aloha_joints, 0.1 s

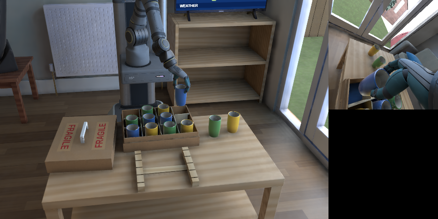R joints -32 15 -17 124 71 23 -92, 443 176 635, 0 0 -100, 70 71 1, 47, tips 13 9 105, 18 68 105, 4 68 105. Torso joints 265. Base. Camera 1703 -87 1256, -86 13 -49, 14 99 0
[-0.560, 0.260, -0.303, 2.163, 1.246, 0.398, -1.609, 0.58, 0.013, 0.009, 0.105, 0.018, 0.068, 0.105, 0.004, 0.068, 0.105, 0.265, 0.000, 0.000, 0.000]

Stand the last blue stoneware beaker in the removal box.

[-0.486, 0.370, -0.226, 2.168, 1.535, 0.374, -1.910, 0.40, 0.013, 0.027, 0.103, 0.017, 0.058, 0.104, 0.003, 0.060, 0.104, 0.265, 0.000, 0.000, 0.000]
